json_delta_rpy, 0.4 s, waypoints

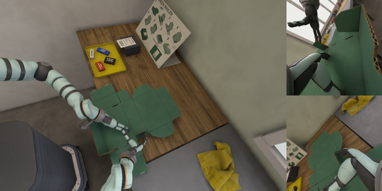R 576 -88 906, 21 96 -17, 73 -27 -63, 81, tips 13 -25 95, 18 104 95, 3 104 97. L 520 5 784, 30 3 -95, -68 71 -19, 81, tips 13 32 88, 18 -110 90, 4 -110 91. Base. Camera 446 -250 1557, 32 42 -85, 90 -41 14

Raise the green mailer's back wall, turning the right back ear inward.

{"right": {"position": {"x": -5.7, "y": -41.1, "z": -11.7}, "rotation": {"roll": -0.4, "pitch": -9.7, "yaw": 1.5}, "thumb": {"thumb_x": -0.6, "thumb_y": 0.1, "thumb_z": -0.3}, "index": {"index_x": -0.7, "index_y": 0.5, "index_z": -0.3}, "middle": {"middle_x": 0.7, "middle_y": 0.2, "middle_z": -0.5}}, "left": {"position": {"x": 1.6, "y": 2.0, "z": -5.7}, "rotation": {"roll": -0.6, "pitch": -0.6, "yaw": -0.2}, "thumb": {"thumb_x": 0.6, "thumb_y": -1.9, "thumb_z": 2.2}, "index": {"index_x": 0.8, "index_y": 0.1, "index_z": 0.1}, "middle": {"middle_x": -0.3, "middle_y": 1.8, "middle_z": 1.3}}, "base": {"forward": 0.1, "left": 0.1, "turn_left": 0.0}}
